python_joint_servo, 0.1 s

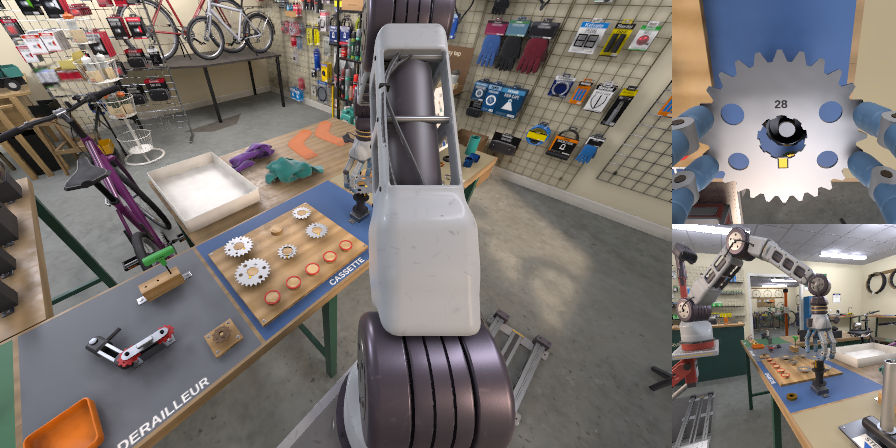R joints 44 47 80 0 54 45, 696 -459 151, 0 0 -100, 1 -100 0, 89, tips 19 -52 147, 18 52 147, -18 52 147, -18 -54 147. Torso joints 515. Base. Camera 212 132 631, 54 -52 -67, -70 -72 0
arm.servo_j([0.769, 0.814, 1.398, 0.001, 0.936, 0.792])
arm.gripper.move(0.089)
arm.move_thumb(0.019, -0.052, 0.147)
arm.move_index(0.018, 0.052, 0.147)
arm.move_middle(-0.018, 0.052, 0.147)
arm.move_ring(-0.018, -0.054, 0.147)
torso.move(0.515)
base.move(0.000, 0.000, 0.000)

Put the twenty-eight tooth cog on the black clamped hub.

arm.servo_j([0.771, 0.821, 1.393, 0.001, 0.934, 0.803])
arm.gripper.move(0.074)
arm.move_thumb(0.019, -0.041, 0.147)
arm.move_index(0.018, 0.033, 0.147)
arm.move_middle(-0.018, 0.032, 0.147)
arm.move_ring(-0.018, -0.032, 0.147)
